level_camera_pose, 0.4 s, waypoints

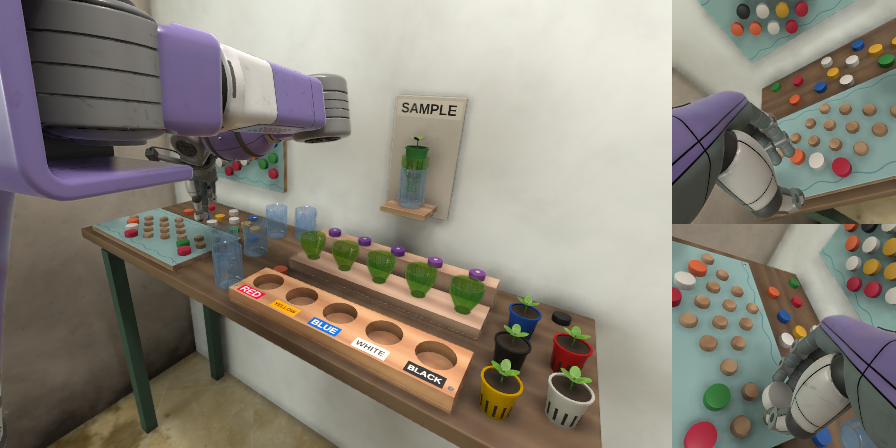R -317 291 789, 0 100 0, -26 0 96, 24, tips 15 28 124, 23 67 125, 6 66 125, -10 43 56. L -568 222 797, 0 100 0, -33 0 -94, 33, tips 15 -23 124, 24 -70 125, 6 -71 126, -10 -41 65. Base. Camera 1189, 1 36 93, 100 -4 0
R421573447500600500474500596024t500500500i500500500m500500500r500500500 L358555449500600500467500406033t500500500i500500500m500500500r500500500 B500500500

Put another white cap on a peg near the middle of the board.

R399581454500600500459500591009t500509498i499496498m500496498r500499500 L358556449500600500467500406033 B500499500
